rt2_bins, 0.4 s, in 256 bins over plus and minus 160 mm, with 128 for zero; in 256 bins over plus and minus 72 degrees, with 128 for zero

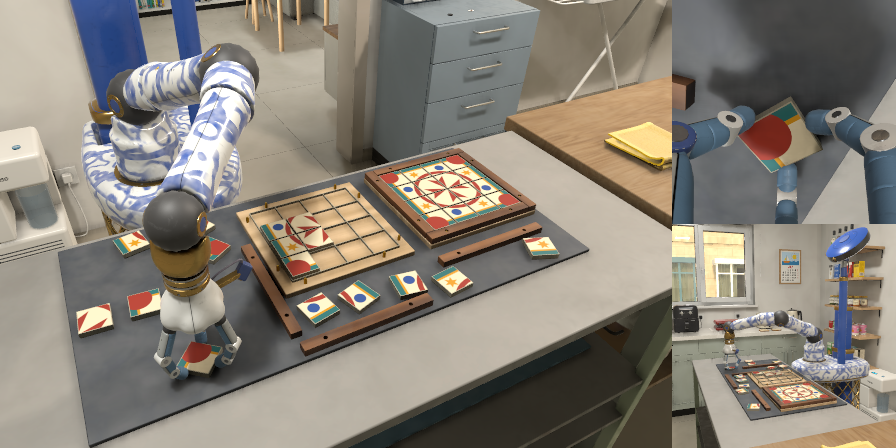R 622 -47 25, 0 0 -100, 98 -21 0, 50, tips 0 -34 147, 24 14 146, -30 21 147. Base. Camera 1181 -119 680, -70 37 -61, 46 89 1

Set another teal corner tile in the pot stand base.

0 127 129 146 128 128 127 192 128 127 128 129 128 129 126 128 128 128 128 128
